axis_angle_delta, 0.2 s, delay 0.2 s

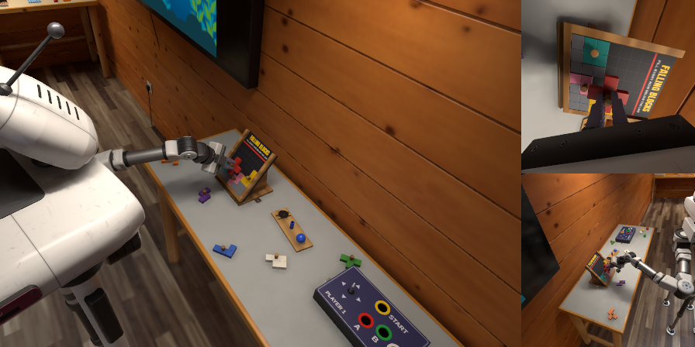R 770 115 142, 75 -19 -63, 66 27 70, 12. Base. Camera 38 -605 1006, 59 46 -66, 66 -74 8

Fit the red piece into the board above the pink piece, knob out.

position: 2.2 -0.2 -1.6; rotation: 0.05 -1.00 0.00 0.5; gripper: 0.0
base: 0.0 0.0 0.0
